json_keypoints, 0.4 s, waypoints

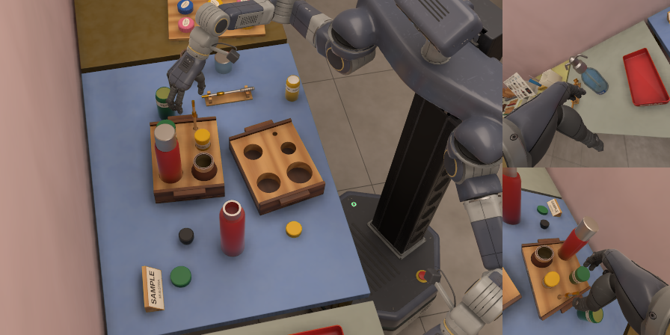R 444 -427 210, 0 0 -100, 99 16 0, 69, tips 15 5 124, 24 89 125, 6 89 125, -10 40 66, -21 39 60. L 485 461 263, 0 0 -100, -100 0 0, 96, tips 15 12 123, 21 -106 124, 4 -106 125, -13 -107 122, -28 -104 102. Base. Camera 1028 593 1657, -34 -43 -84, -80 60 1
{"right": {"points": [444.4, -427.6, 329.6, 400.4, -434.6, 209.6, 488.3, -420.0, 209.6], "thumb": [15.1, 5.0, 124.4], "index": [23.6, 88.8, 125.3], "middle": [5.8, 89.3, 125.3], "ring": [-10.0, 40.0, 66.3], "little": [-21.3, 39.1, 59.8]}, "left": {"points": [485.7, 461.4, 383.0, 427.3, 461.1, 263.2, 543.3, 461.3, 262.8], "thumb": [15.0, 12.0, 123.1], "index": [21.1, -105.6, 124.2], "middle": [4.0, -106.2, 125.3], "ring": [-12.6, -106.9, 121.5], "little": [-28.2, -104.4, 102.2]}, "base": [0.0, 0.0, 0.000]}

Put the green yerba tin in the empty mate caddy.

{"right": {"points": [448.0, -563.9, 260.8, 404.1, -571.9, 140.7, 492.4, -556.1, 140.9], "thumb": [15.3, 4.4, 124.3], "index": [23.6, 89.4, 125.3], "middle": [5.8, 89.6, 125.3], "ring": [-10.0, 40.1, 66.9], "little": [-21.0, 39.1, 60.2]}, "left": {"points": [485.6, 460.9, 382.7, 427.3, 460.7, 262.9, 543.3, 460.8, 262.6]}}
